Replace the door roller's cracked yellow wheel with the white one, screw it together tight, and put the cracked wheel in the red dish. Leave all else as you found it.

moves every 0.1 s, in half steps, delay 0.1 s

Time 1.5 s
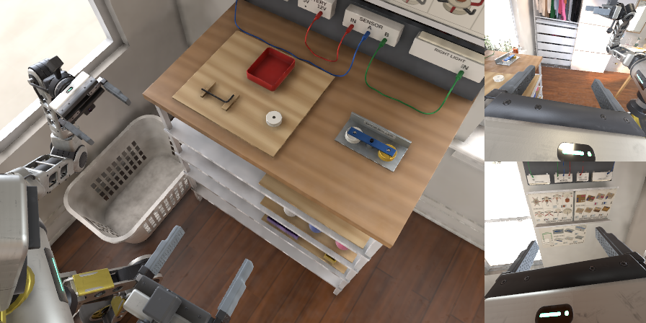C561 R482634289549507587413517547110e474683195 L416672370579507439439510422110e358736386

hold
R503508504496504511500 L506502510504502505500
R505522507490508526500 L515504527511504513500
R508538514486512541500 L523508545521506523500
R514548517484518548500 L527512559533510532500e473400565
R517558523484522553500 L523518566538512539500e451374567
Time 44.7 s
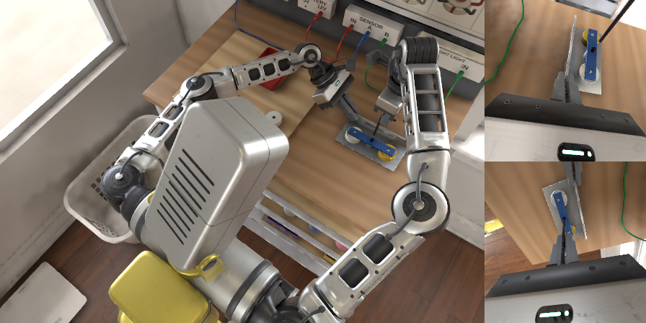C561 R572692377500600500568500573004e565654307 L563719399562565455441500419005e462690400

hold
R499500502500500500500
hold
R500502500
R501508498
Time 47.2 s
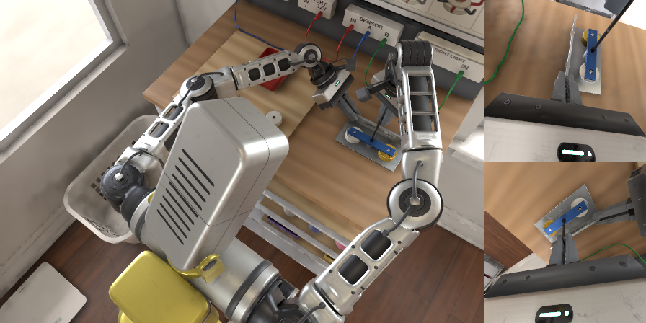C561 R573699381500600500440500580004e564660311 L563719399562565455441500419005e462690400

R489500508501392498500
R488500505502392501500
R489502503502392501500
R488502500500392500500
R489502499500392500500
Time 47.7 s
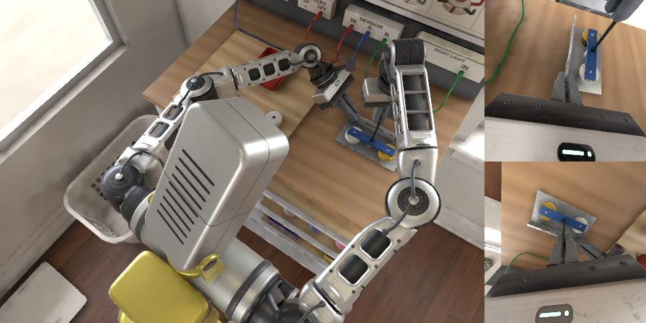C561 R570699382500600500401500490004e564661312 L563719399562565455441500419005e462690400

R489500496500392500500
R491500492502392501500
R493502492501392503500
R494502490499394502500e508498491
R497502489500394500500
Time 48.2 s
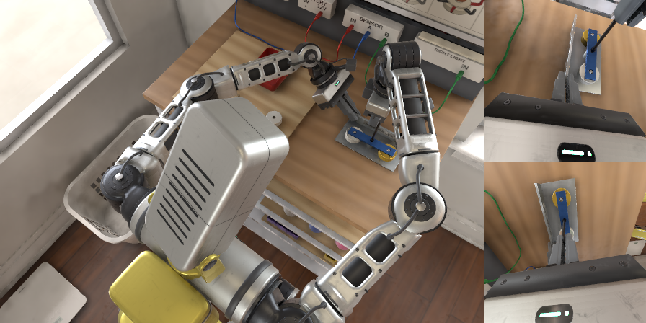C561 R567699380500600500457500410004e566662311 L563719399562564455441500419005e462690400

R500502488500392500500
R501500489500392500500
R504502489498392499500
R506502490500392500500
R509502491500392500500
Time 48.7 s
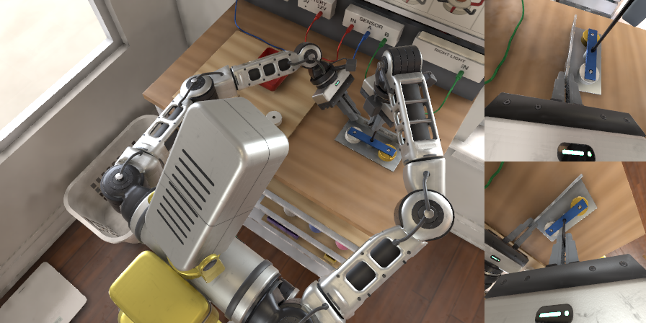C561 R567699377500600500555500416004e569663308 L563719399562564455441500419005e462690400

R510502494500396500500
R509502496498416499500
R507500499501440498500
R504496500500468500500
R502492501500490500500
